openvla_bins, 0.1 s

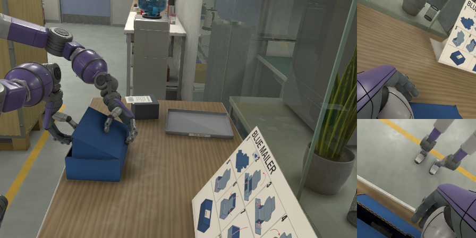R -362 59 1102, 67 67 33, -75 61 27, 39, tips 16 16 124, 21 70 125, 4 71 125, -12 71 121. L -208 53 1108, -20 79 -57, -91 -37 -20, 64, tips 22 -9 125, 21 -88 125, 4 -88 125, -12 -91 122. Base. Camera 636, 8 -90 -42

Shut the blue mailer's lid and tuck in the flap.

128 128 128 128 128 128 118 128 128 128 128 128 128 128 128 128 128 128 128 128 128 128 128 128 127 190 127 129 128 128 128 128 128 128 128 128 128 128 128 128 128
